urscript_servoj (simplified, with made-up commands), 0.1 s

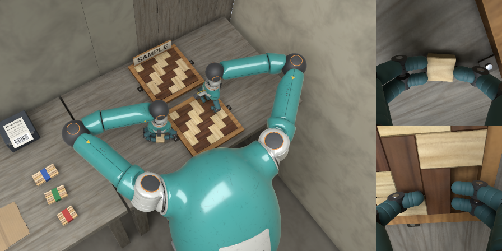R joints 120 71 -81 122 99 -83 65, 436 -153 21, 0 0 -100, 98 20 0, 34, tips 0 -28 130, 12 23 131, -12 23 131. L joints 111 61 -69 134 -86 91 -13, 362 99 9, 0 0 -100, -37 -93 0, 30, tips 0 26 129, 12 -22 131, -12 -22 131. Torso joints 342. Base. Camera -292 314 1423, 42 -22 -88, -37 -93 5
right: servoj([2.0962, 1.2460, -1.4204, 2.1319, 1.7342, -1.4514, 1.1425])
right: rq_move(187)
right: set_thumb([0.000, -0.028, 0.130])
right: set_index([0.012, 0.023, 0.131])
right: set_middle([-0.012, 0.023, 0.131])
left: servoj([1.9338, 1.0566, -1.1971, 2.3318, -1.4936, 1.5849, -0.2300])
left: rq_move(193)
left: set_thumb([0.000, 0.026, 0.129])
left: set_index([0.012, -0.022, 0.131])
left: set_middle([-0.012, -0.022, 0.131])
set_torso([0.342])
set_base([0.000, 0.000, 0.0000])

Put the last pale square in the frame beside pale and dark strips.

right: rq_move(177)
right: set_thumb([0.000, -0.029, 0.130])
right: set_index([0.012, 0.027, 0.131])
right: set_middle([-0.012, 0.027, 0.131])
left: servoj([1.9330, 1.0562, -1.1978, 2.3317, -1.4948, 1.5846, -0.2298])
left: rq_move(202)
left: set_thumb([0.000, 0.023, 0.129])
left: set_index([0.012, -0.019, 0.130])
left: set_middle([-0.012, -0.021, 0.130])
set_base([0.000, 0.000, 0.0001])
